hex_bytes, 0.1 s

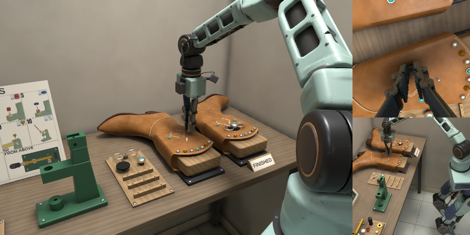R 47 437 882, -1 100 1, 48 1 -88, 11. Base. Camera 1345, 0 42 91, 100 0 0

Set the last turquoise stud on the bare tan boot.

806803813800800800FFF800800800
